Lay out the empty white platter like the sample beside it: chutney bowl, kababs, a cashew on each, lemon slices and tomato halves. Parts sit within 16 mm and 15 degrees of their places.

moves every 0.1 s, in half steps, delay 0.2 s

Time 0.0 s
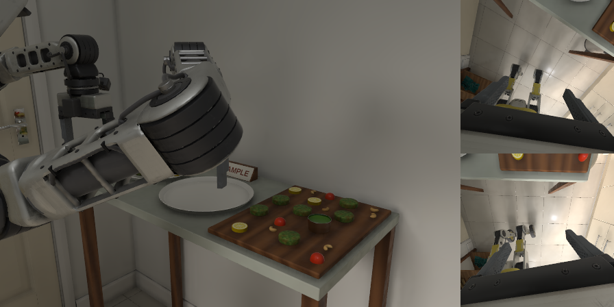C515 R486562420500600500589500455110e493521349 L426558454500600500589500455110e360516481

hold
L500498500
R500502500e502496499 L500492500e500492500
Re504492499 L500484500e500484500
Re506490498 L500478500e500476500
Re506488498 L500472500e500470500
Re508484497 L500466500e500466500
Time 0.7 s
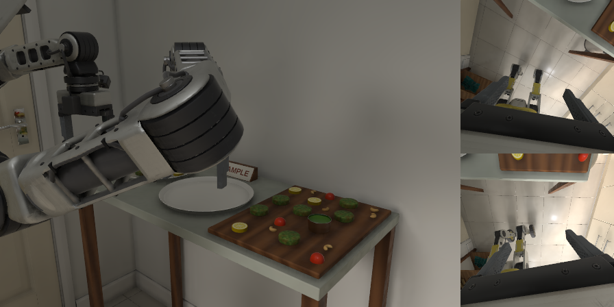C515 R486562420500600500589500455110e494520349 L426556455500600500589500455110e360514481

Re509482499 L500462500e500462500
Re509480499 L500462500e500460500
Re506480498 L500462500e500460500
Re506480498 L500462500e500462500
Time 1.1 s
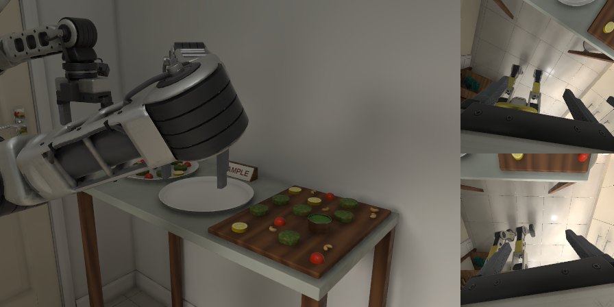C515 R486562420500600500589500455110e495516349 L426549454500600500589500455110e360507481

Re506482498 L500466500e500466500
R500500500e504484499 L500470500e500470500
R500498500e504486499 L500476500e500476500
Re502490499 L500482500e500482500
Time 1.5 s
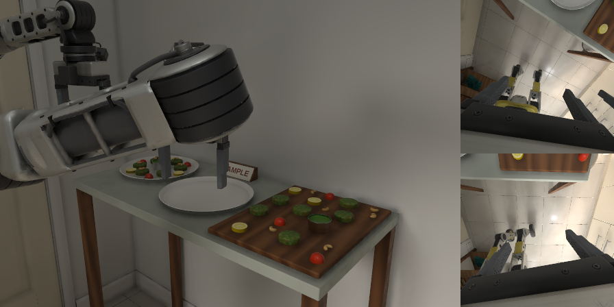C515 R486562420500600500589500455110e497512349 L426540454500600500589500455110e360498481

L500490500e500490500
hold
hold
hold
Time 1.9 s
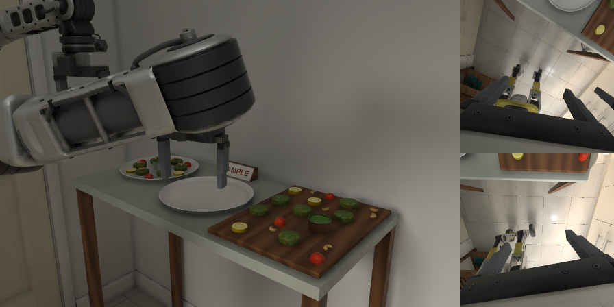C515 R486562420500600500589500455110e497510348 L426537454500600500589500455110e360495481

L500500500 B500500496
B500500485
B500500470
B500500455
R500500497 B500500443
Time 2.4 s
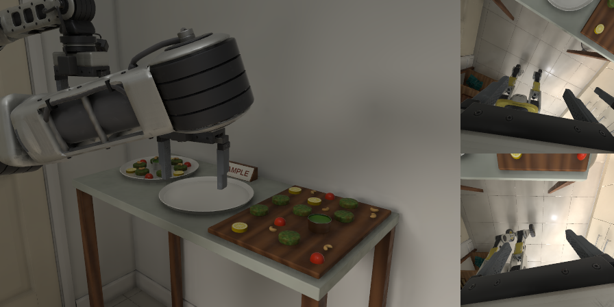C515 R486562418500600500589500454110e496510346 L427537454500600500589500454110e362495481

R500500497 L502500499 B500500434
B500500429
B500500428
B500500432
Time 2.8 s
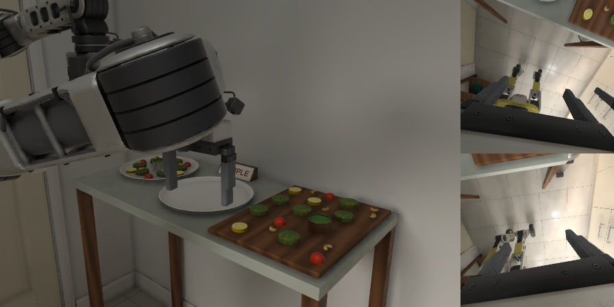C515 R490562399500600500580500440110e488510327 L437537444500600500580500440110e377495482

B500500439
B500500449
B500500463
B500500478
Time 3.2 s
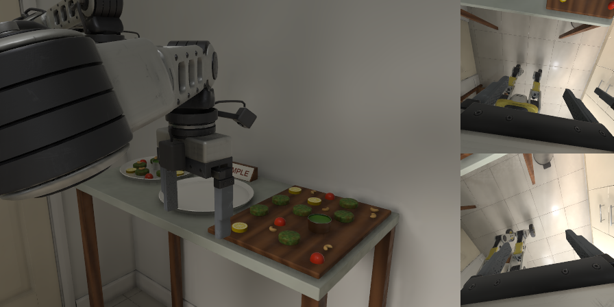C515 R490562375500600500566500425110e474510305 L448537430500600500566500425110e396495479

B502500493
R500500503 B508500504
L500500503 B518500512
B530500517
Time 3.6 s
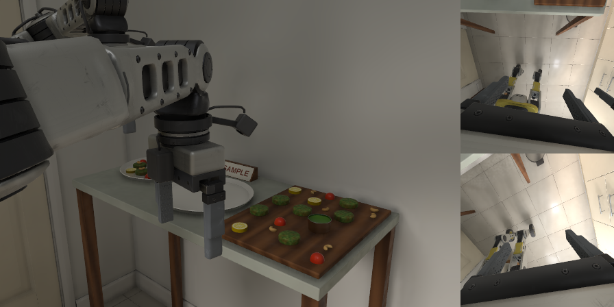C515 R489562367500600500560500420110e468510298 L451537424500600500560500420110e404495478

B541501521
B550501526
R502500503 B556502530
B562502533
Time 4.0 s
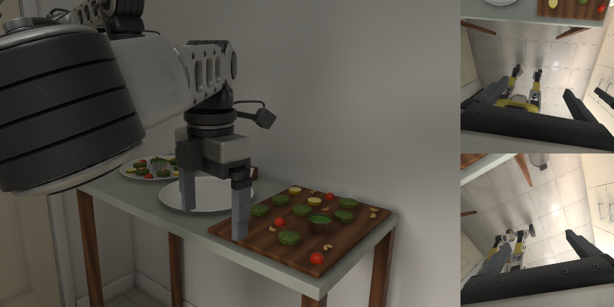C515 R499562379500600500564500423110e481510310 L458537435500600500564500423110e408495486

B566502535
B567502536
B567502536
B565502535
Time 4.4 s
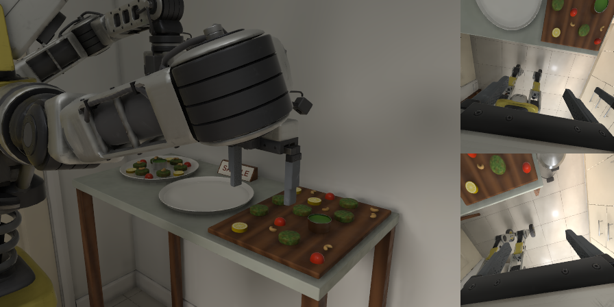C515 R519562408500600500571500430110e508510337 L473537460500600500571500430110e418495506

B561502533
B555502530
B548502526
B539501521
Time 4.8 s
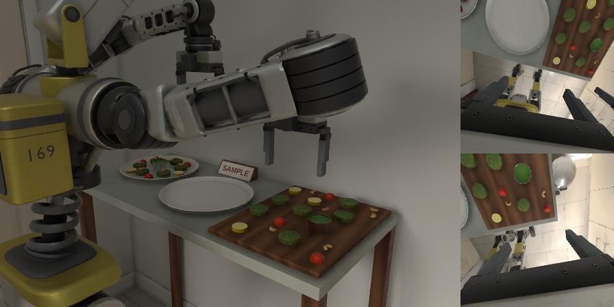C515 R538562442500600500578500438110e534510370 L486537488500600500578500438110e427495528

B529500515
B518500510
hold
hold
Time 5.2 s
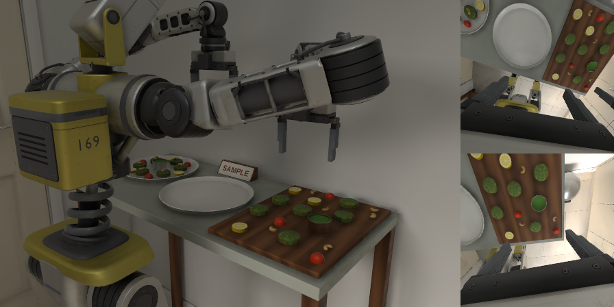C515 R547562464500600500582500443110e548509392 L493537507500600500582500443110e431495542

hold
hold
hold
R500500500
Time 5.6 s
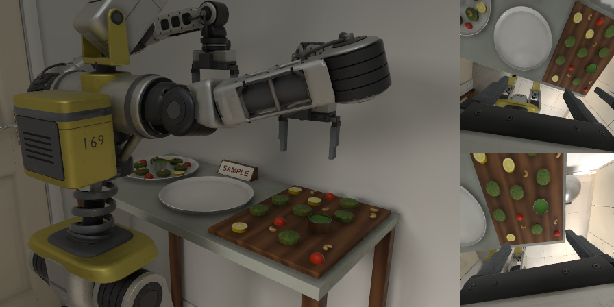C515 R547562465500600500582500443110e549510394 L493537508500600500583500444110e431495544

hold
hold
hold
hold
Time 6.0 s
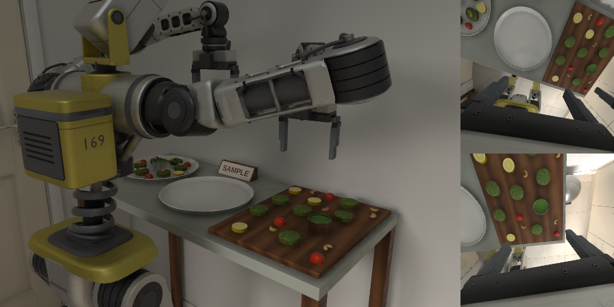C515 R548562466500600500582500443110e549510394 L493537508500600500583500444110e431495544

R502502499500502500500
R506504495500504500500
R513506493500506500500e499508491
R516508491503508500500e495510486
R516512488503510500500e496514484
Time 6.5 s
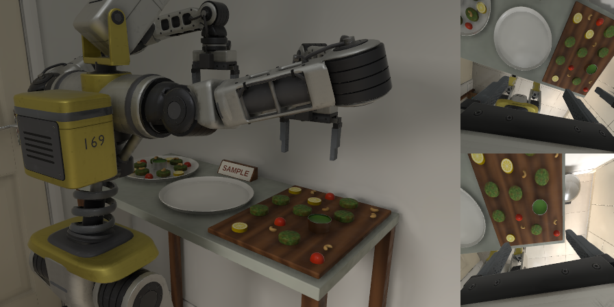C515 R549562465500600500581500442110e549511393 L493537508500600500583500444110e431495544

R519514489503512500500e497518485
R521518488501514502500e498526484
R521524488502514503500e498530487
R520528490502512503500e499530488
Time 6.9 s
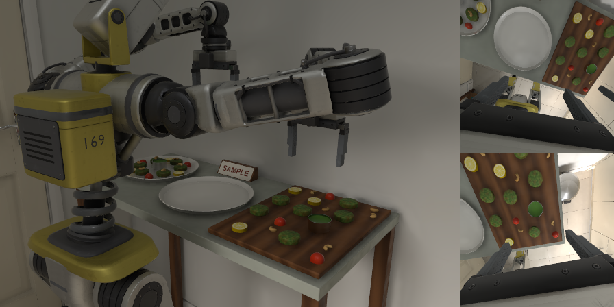C515 R552565463499600502576502436110e548514390 L493537508500600500583500444110e431494544

R517530493502512503500e500534490
R513532498501512502500e503536493
R511534502501508502500e506536501
R509536506500506503500e506536505
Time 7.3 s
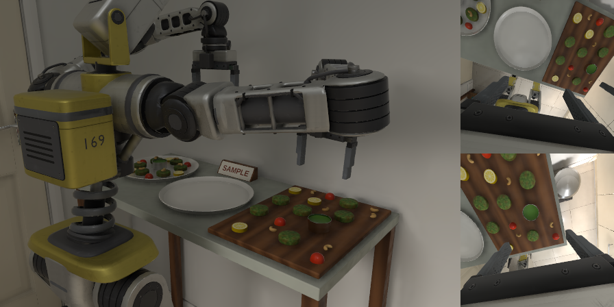C515 R556571461497600504570505429110e548521387 L493537508500600500583500444110e431494544

R505534511500506503500e508534511
R502534513e507534513
R503532518e510528517 Le500500500
R501530519e512524523
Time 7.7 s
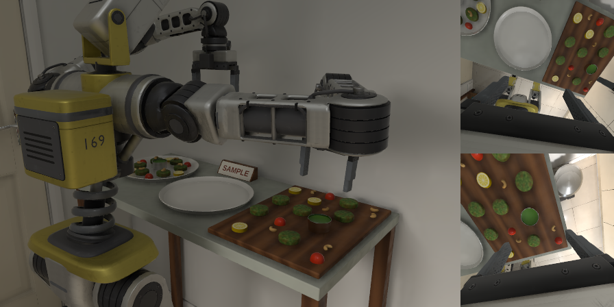C515 R558579463495600504566506425110e550528389 L493537508500600500583500444110e431495544

R502526523499498498500e514520527
R501522522496496498500e514514527
R501518519496496495500e512510526
R500514517496496495500e510508520
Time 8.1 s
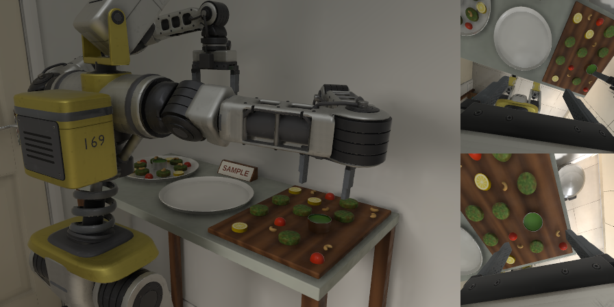C515 R558585467496600503567505426110e552534393 L493537508500600500583500444110e431495544

R499512513498498497500e507504517
R501508512498498497500e507500513
R501506509
R501502504499498498500
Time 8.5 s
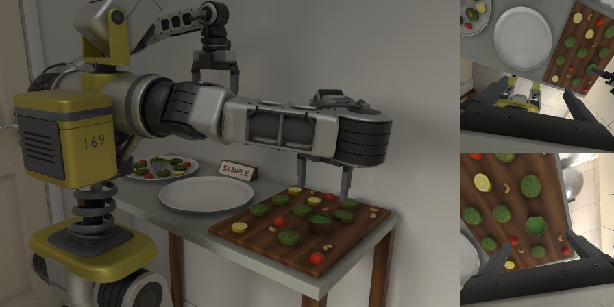C515 R559588470499600501569501427110e554535397 L493537508500600500583500444110e431495544

R501502502
hold
hold
R500502500500500500460 L496500501
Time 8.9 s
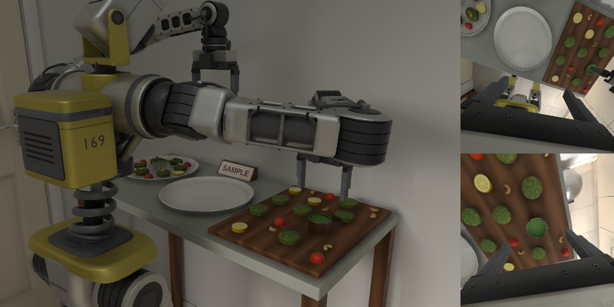C515 R559588471500600500569500428110e555536399 L493537508500600500583500444110e431495544

R499520498 L476500505502498499500
R497538500 L450500509502496499500
R497550500 L423500516503494498500
R500552500 L404500520505492496500
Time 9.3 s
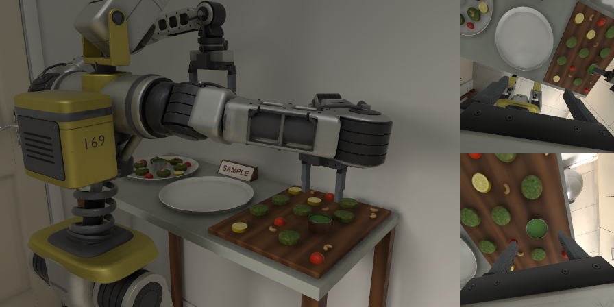C515 R559591471500600500569500428070e555536399 L490537509500600501583500444110e430495545

R500542500 L394498520505492496500e403496533
R500528500 L391498520506492498500e398496527
R500514500 L392500521506492498500e396502521
L392500521504492499500e395510514
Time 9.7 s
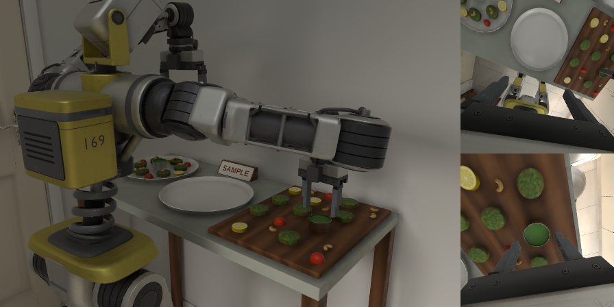C515 R559601471500600500569500428070e554538400 L469537513503600504586499449110e413494552

L390500522504490499500e390516508
L389498521504490499500e387522500
L392498521504492499500e388528492
L398500519504492499500e391534485
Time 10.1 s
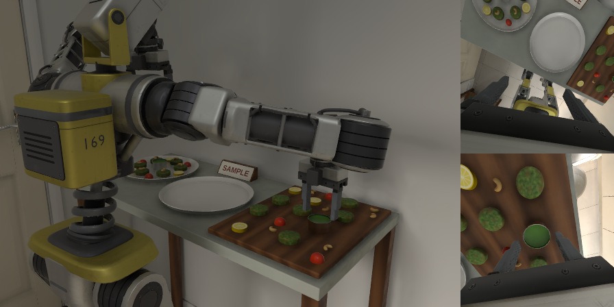C515 R559602471500600500569500428070e554538400 L446537518505600508589499455110e390496556

L411500517504494499500e403532479
L426498514504494499500
L444498511503496500500
L461500508503498500500
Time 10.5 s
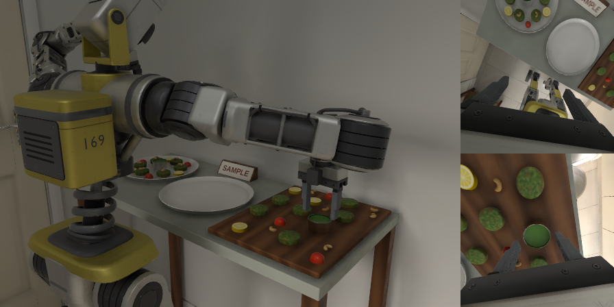C515 R559602471500600500569500428070e554538400 L426537523506599512591499459110e366503553

L479500505501498502500
hold
hold
hold
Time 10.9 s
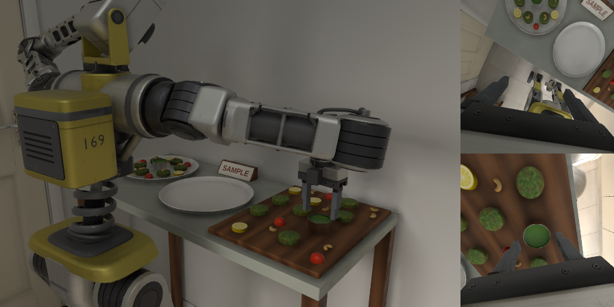C515 R559602471500600500569500428070e554538400 L419537524506599514592500461110e357507550

R500514500
R500528500
R501536502502502499500
R501534502502502499496
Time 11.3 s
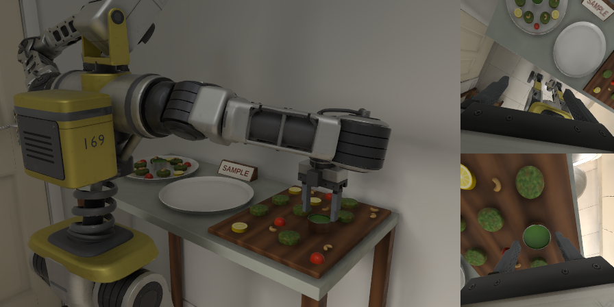C515 R559604471500600500569500428070e554538400 L419537524506599514592500461110e357507550

R500528500
R500518500
R500510500
hold
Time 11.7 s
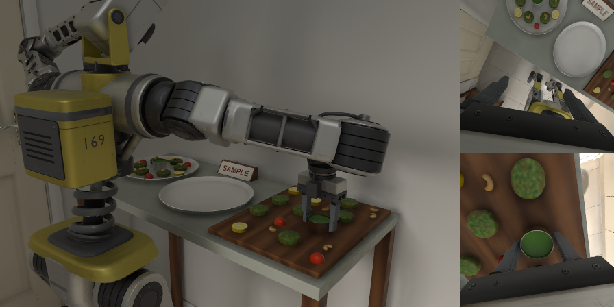C515 R559610471500600501569500427066e554540400 L419537524506599514592500461110e357507550

hold
R500500500500500500495
hold
R500500500500500500495
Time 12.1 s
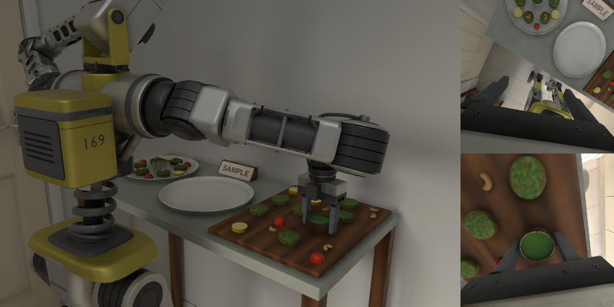C515 R559611471500600501569500427066e554541401 L419537524506599514592500461110e357507550

R500500500500500500495
hold
R500500500500500500495
hold
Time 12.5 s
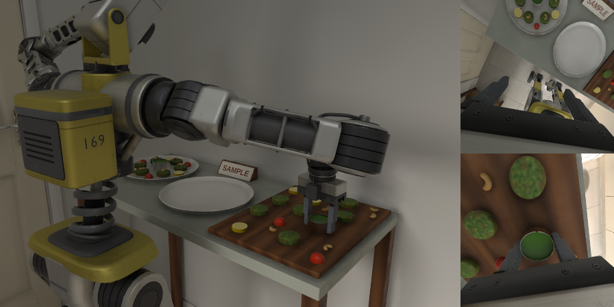C515 R559611471500600501569500427057e554541401 L419537524506599514592500461110e357507550

hold
R500498500
R500486500
R500474500
R500470500 L500500500
R500470500
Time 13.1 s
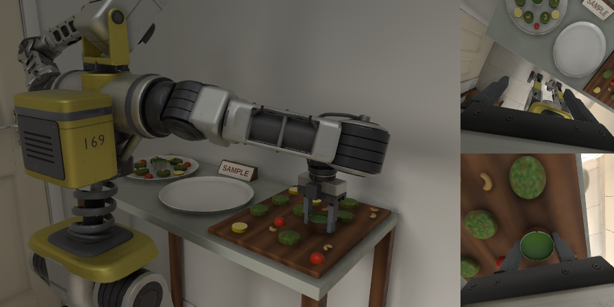C515 R559610471500600501569500427057e554540400 L419537524506599514592500461110e357507550

R500476500
R500486500
R500494500
hold
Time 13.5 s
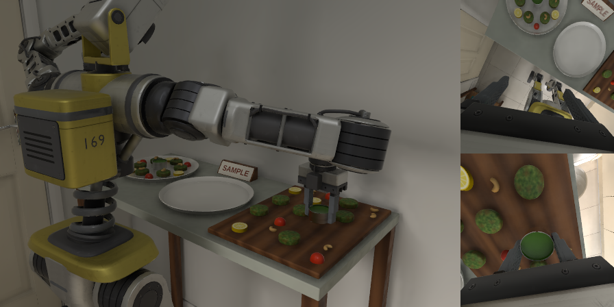C515 R559604471500600501569500427057e554539400 L419537524506599514592500461110e357507550

hold
R488486511
R470474524
R447478543
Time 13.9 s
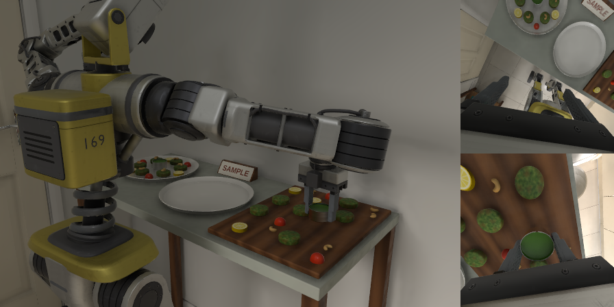C515 R559604471500600501569500427057e554539400 L419537524506599514592500461110e357507550

R431492558
R420498567e513534579
R419500569e509532587
R417500570e503528596
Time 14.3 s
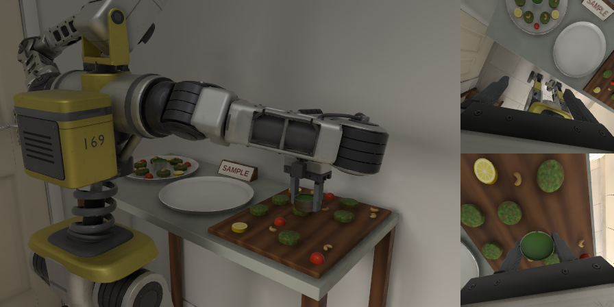C515 R549600480500600500569500427057e556543408 L419537524506599514592500461110e357507550

R417500570e495530600
R419500569
R419498569
R419500569500498500500
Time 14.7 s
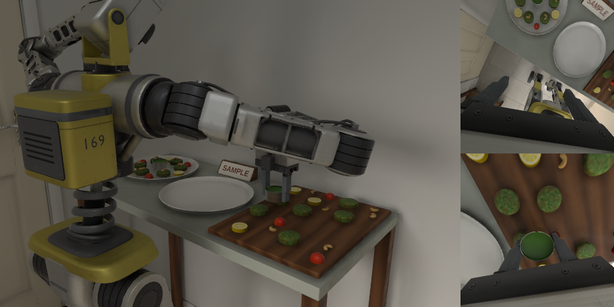C515 R531600495501600500569500427057e558549428 L419537524506599514592500461110e357507550

R419500569
R417498570
R419498569
R419500569501500502500
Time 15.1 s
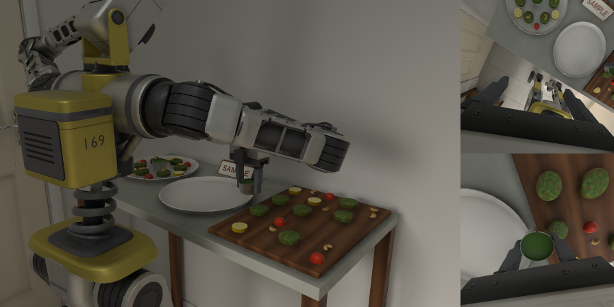C515 R514600510501600500569499428057e552554450 L419537524506599514592500461110e357507550

R419502569
R419508566
R424516562
R444534548
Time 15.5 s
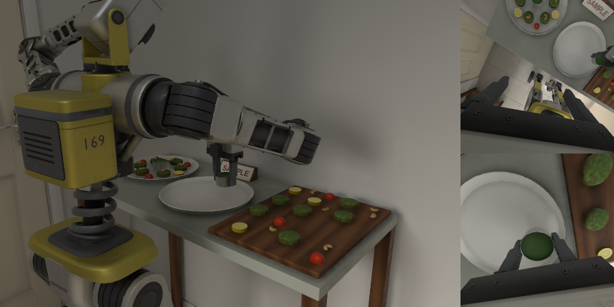C515 R497600525500600500569500428057e541556469 L419537524506599514592500461110e357507550

R463548531
R483550514
R495542504
R502526499
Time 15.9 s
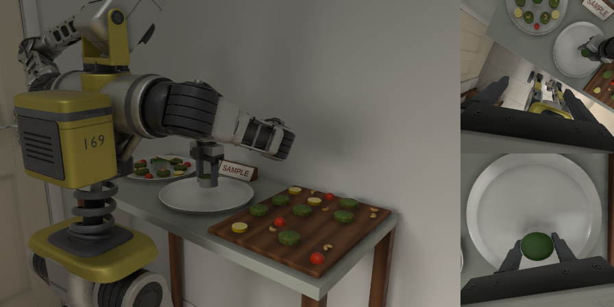C515 R484607536500600500569500428057e530558480 L419537524506599514592500461110e357507550

R503512500500500500513
hold
R499502498
hold
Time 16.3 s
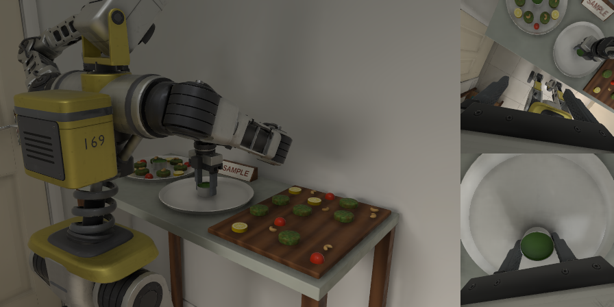C515 R484613536500600500569500428067e529560480 L419537524506599514592500461110e357507550

hold
hold
R500476500e501496502
R506452495500500500493e508486501
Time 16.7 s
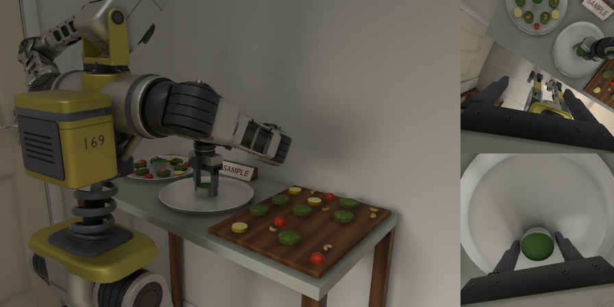C515 R484613536500600500569500428070e529560480 L419537524506599514592500461110e357507550

R528444475500502500500e532484482
R554452449500504500500
R571472431500504500500
R579490425500504500500
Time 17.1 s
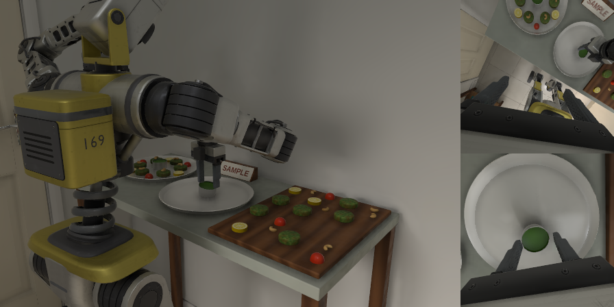C515 R488604533500600500569500427063e532558478 L419537524506599513592500461110e357507550

R580502423498506501500
R580502423497506500500
R578500424497506500500
R576500428
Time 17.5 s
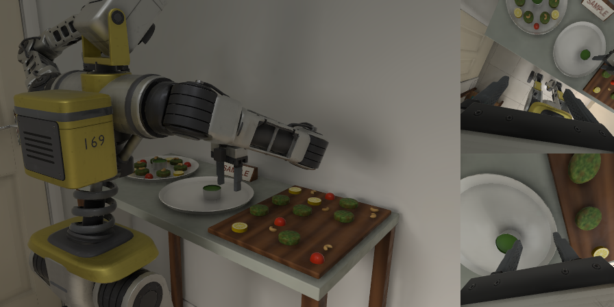C515 R504602516500600500566500425063e546557462 L419537524506599513592500461110e357507550

R566500438500504500500
R553502450
R534508465
R522512479499502498500
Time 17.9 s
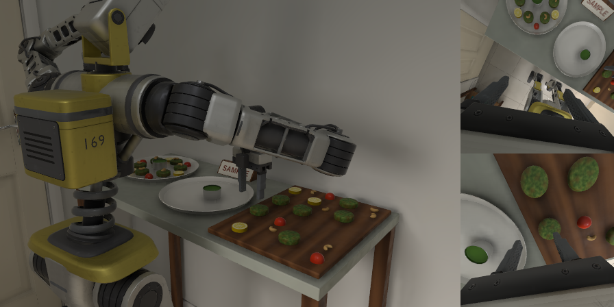C515 R519602501500600500563500423063e555554441 L419537524506599513592500461110e357507550

R510508490
R503504498
hold
hold
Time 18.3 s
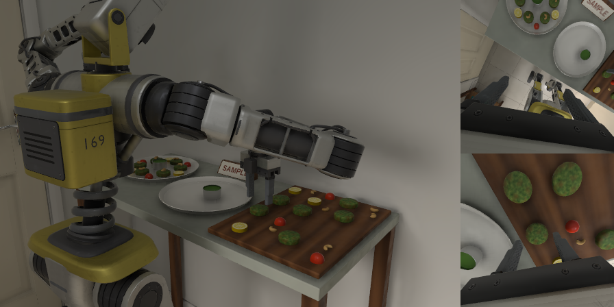C515 R523603497501600500563500422063e556553434 L419537524506599514592500461110e357507550

R500520500501500502500
R500540500500500503497
R500544500
R500532500
R500518500
